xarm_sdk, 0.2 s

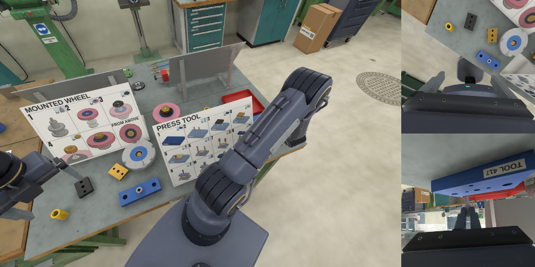R 91 -747 76, 63 -66 -41, 73 69 1, 9. L 369 76 320, 0 0 -100, 0 -100 0, 110. Base. Head -52 55. Camera 16 -59 740, 36 -45 -82, -78 -62 0
right.set_servo_cartesian([90.7, -746.5, 75.8, 178.7, 65.6, 132.2])
right.set_gripper_position(66)
left.set_servo_cartesian([369.2, 75.5, 319.8, -179.9, 0.1, 0.0])
left.set_gripper_position(850)
base.move(0.0, 0.0, 0.0)
head.move(-51.7, 54.7)

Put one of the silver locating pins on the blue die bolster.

right.set_servo_cartesian([90.8, -745.3, 73.8, 178.7, 65.6, 132.2])
right.set_gripper_position(0)
left.set_servo_cartesian([369.3, 75.6, 319.7, -180.0, 0.2, 0.0])
